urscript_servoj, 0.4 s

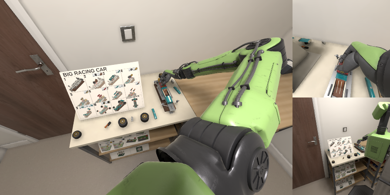R joints -43 99 91 6 138, 479 -470 92, 21 47 -86, 90 -43 -1, 4, tips 16 32 125, 16 61 126, 6 43 75, -10 40 66. Torso joints 681. Base. Head -38 52. Camera 108 -46 630, 49 -38 -79, -61 -79 0
servoj([-0.7529, 1.7310, 1.5892, 0.1016, 2.4089])
rq_move(243)
set_thumb([0.016, 0.032, 0.125])
set_index([0.016, 0.061, 0.126])
set_middle([0.006, 0.043, 0.075])
set_ring([-0.010, 0.040, 0.066])
set_torso([0.681])
set_base([0.000, 0.000, 0.0000])
set_head([-0.6619, 0.9086])

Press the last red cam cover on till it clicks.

servoj([-0.7530, 1.7363, 1.5797, 0.1126, 2.4153])
rq_move(240)
set_thumb([0.015, 0.032, 0.124])
set_middle([0.006, 0.044, 0.074])
set_torso([0.671])
set_base([0.000, 0.000, -0.0004])
